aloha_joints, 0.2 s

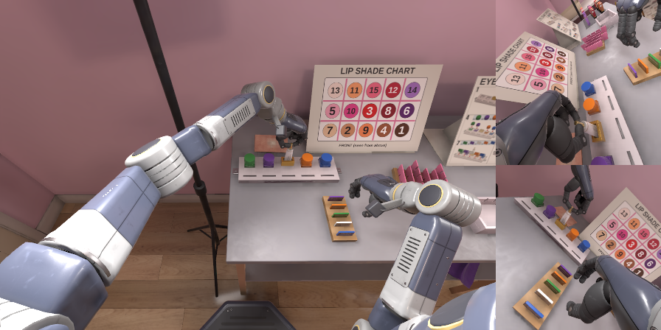R joints 62 7 -32 116 26 -92 -33, 404 -310 96, -1 0 -100, 98 19 -1, 43, tips 14 18 124, 23 76 125, 7 76 126, -10 40 66, -21 39 60. L joints -14 71 -60 25 83 -58 -47, 609 -140 102, -2 -1 -100, -28 96 0, 0, tips 18 -36 106, 19 -55 108, 6 -45 63, -10 -42 57, -22 -41 51. Torso joints 609. Base. Head 0 53. Camera 108 -2 663, 60 0 -80, 0 -100 0
[-0.236, 1.246, -1.044, 0.438, 1.440, -1.013, -0.827, 0.00, 0.018, -0.036, 0.106, 0.019, -0.055, 0.108, 0.006, -0.045, 0.063, -0.010, -0.042, 0.057, -0.022, -0.041, 0.051, 1.088, 0.115, -0.559, 2.032, 0.460, -1.601, -0.570, 0.44, 0.014, 0.018, 0.124, 0.023, 0.076, 0.125, 0.007, 0.076, 0.126, -0.010, 0.040, 0.066, -0.021, 0.039, 0.060, 0.609, 0.000, 0.000, 0.000, 0.002, 0.920]

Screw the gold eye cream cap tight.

[-0.233, 1.244, -1.052, 0.449, 1.428, -1.006, -0.795, 0.00, 0.018, -0.034, 0.106, 0.019, -0.056, 0.108, 0.006, -0.044, 0.063, -0.010, -0.041, 0.057, -0.022, -0.041, 0.052, 1.088, 0.116, -0.559, 2.031, 0.461, -1.601, -0.569, 0.45, 0.014, 0.018, 0.124, 0.023, 0.076, 0.125, 0.007, 0.076, 0.126, -0.010, 0.040, 0.066, -0.021, 0.039, 0.060, 0.609, 0.000, 0.000, 0.000, 0.001, 0.919]
